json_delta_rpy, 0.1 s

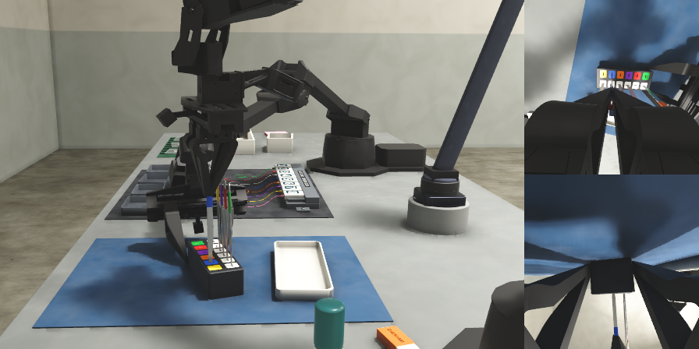R 392 159 16, -15 83 -54, -98 -17 2, 46. L 377 244 134, -1 -2 -100, 30 -96 2, 1. Camera 346 893 301, -5 -97 -23, -100 5 1

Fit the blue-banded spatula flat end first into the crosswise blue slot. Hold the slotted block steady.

{"right": {"grip": 0.65}, "left": {"position": {"x": 0.3, "y": -0.3, "z": -1.3}, "grip": 0.00}}
